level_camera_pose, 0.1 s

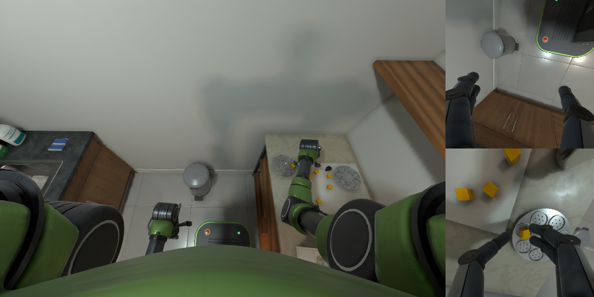R 472 889 401, -4 100 -7, -91 -6 -40, 29, tips 0 -23 146, 12 23 147, -12 23 147. L -228 869 81, -8 96 28, 4 28 -96, 126, tips 0 75 145, 12 -74 147, -12 -74 147. Base. Camera 1791, 0 87 50, 100 0 0
R618722350496600493409494460029t500500500i500500500m500500500 L443717270492596528504528404126t500500500i500500500m500500500 B500500500

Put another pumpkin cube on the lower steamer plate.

R627720344495600498400495495029
